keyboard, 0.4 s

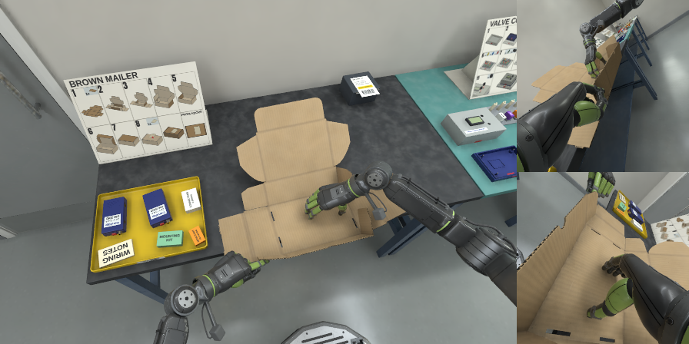R 209 832 376, -1 100 0, -100 -1 -10, 85, tips 15 -3 124, 21 96 125, 4 97 125, -12 97 122, -28 97 106. L -35 829 197, 33 91 26, -70 42 -57, 0, tips 33 -78 95, 29 -106 124, 5 -40 64, -10 -37 59, -22 -38 55. Base. Camera 848, -1 84 54, 100 1 0

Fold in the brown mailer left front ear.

R> z3 L> d6 r9 w48 k2 e10 j3
